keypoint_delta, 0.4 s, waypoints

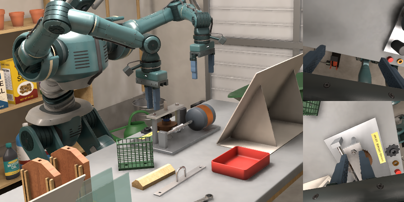R -21 477 1619, 1 100 0, -66 0 75, 23. L 180 455 1964, 0 100 0, -62 0 -78, 110. Base. Camera 625, -2 27 96, 100 6 0

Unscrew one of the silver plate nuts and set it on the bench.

R501520500499500499501500501 B500500500
